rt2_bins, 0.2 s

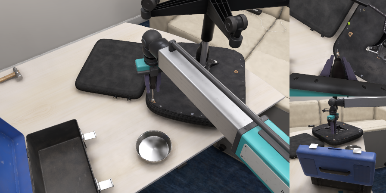R 931 -39 151, 0 0 -100, -39 -92 0, 32. Camera 239 413 1070, 56 -33 -76, -54 -84 -3

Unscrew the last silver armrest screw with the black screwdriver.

0 128 128 132 128 128 134 255
